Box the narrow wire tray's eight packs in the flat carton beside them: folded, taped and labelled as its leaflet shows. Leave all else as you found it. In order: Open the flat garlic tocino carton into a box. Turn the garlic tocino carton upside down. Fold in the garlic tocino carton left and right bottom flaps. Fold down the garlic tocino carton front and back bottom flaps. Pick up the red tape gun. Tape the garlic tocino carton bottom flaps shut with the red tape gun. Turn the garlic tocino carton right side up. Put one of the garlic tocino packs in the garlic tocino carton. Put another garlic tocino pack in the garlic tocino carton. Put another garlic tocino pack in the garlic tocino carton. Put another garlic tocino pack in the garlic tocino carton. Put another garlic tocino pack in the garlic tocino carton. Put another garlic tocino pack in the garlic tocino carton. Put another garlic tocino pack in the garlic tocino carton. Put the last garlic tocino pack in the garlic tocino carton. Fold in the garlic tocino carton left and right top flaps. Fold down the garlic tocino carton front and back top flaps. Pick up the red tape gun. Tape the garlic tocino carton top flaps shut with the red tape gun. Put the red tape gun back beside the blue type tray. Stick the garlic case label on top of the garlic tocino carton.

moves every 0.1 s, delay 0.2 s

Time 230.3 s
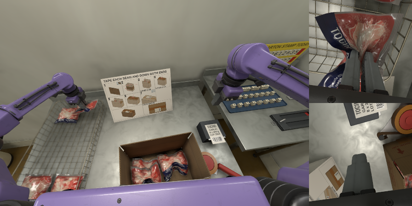C554 R564605327500600500507500400000e626566272 L389653354500600500499500600010e376580273 E496554

L500499500500500500496
L505496496
L523486483497503498500
L543474467494506497500
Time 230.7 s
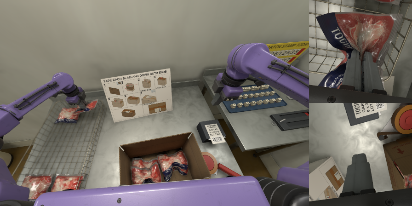C554 R564605327500600500507500400000e626566272 L389653354500600500499500600007e376580273 E496554

L559465456492507496497
L565462452492506496500e493488489
L567462453493505496500e495490492
L568463455494503497500
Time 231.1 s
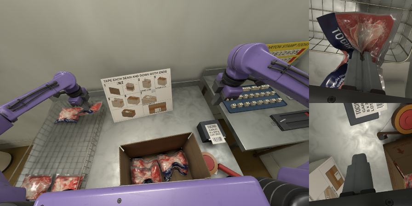C554 R564605327500600500507500400000e626566272 L403645344503600494505505600005e374577270 E496554

L569463458495501498497
L570464460496499499500
L572464461497497499500
L573465461498496500500e514483521
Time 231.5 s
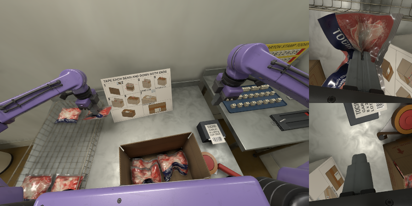C554 R564605327500600500507500400000e626566272 L425634330505599489508511599003e373573268 E496554

L573466462499495500500e518482525
L573467462499494501500e524479530
L573468462500494501500e529473532
L573470461500494501500e538471535
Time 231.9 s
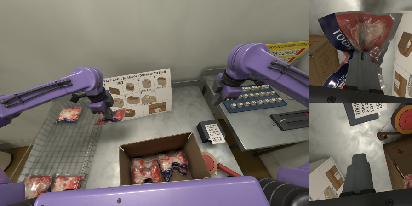C554 R564605327500600500507500400000e626566272 L448622318506599488503512599002e376567274 E496554

L574473460501494501500e544469535
L574477459502494502500e551466534
L575481457503494502500e559467533
L575485456503494502500
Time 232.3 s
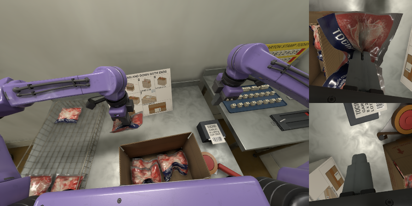C554 R564605327500600500507500400000e626566272 L472613306504599489496511599002e388558285 E496554

L575488455504494501500
L574491454504493501500e579468516
L574493454505493501500e583470509
L571500455505493501500e584477503
